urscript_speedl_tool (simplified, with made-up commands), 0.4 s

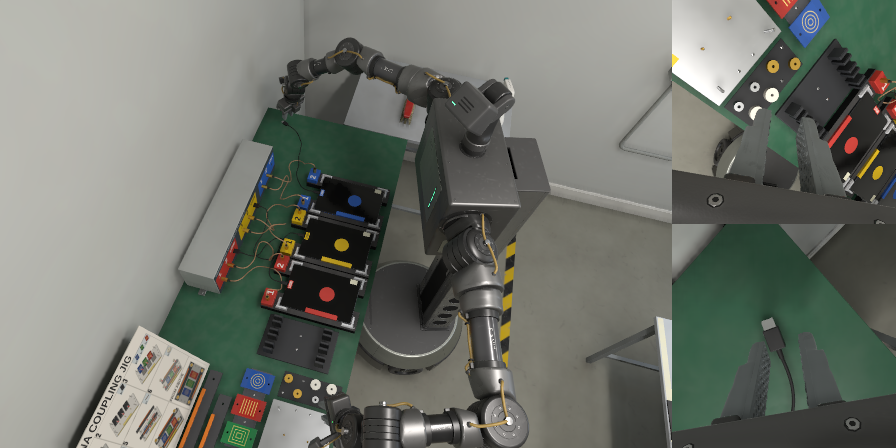R -138 1421 1384, -18 97 18, 71 0 70, 25. L 32 1190 169, -35 88 33, -23 -42 88, 22. Base. Camera 1475, 4 86 51, 100 -5 0

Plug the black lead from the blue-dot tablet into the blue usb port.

right: speedl(in_tool([-0.026, -0.025, 0.088, 0.09, 0.00, -0.35]), a=5)
right: rq_move(198)
left: speedl(in_tool([0.000, 0.000, 0.000, 0.00, 0.00, 0.00]), a=5)
left: rq_move(203)
set_base([0.000, 0.000, 0.000])
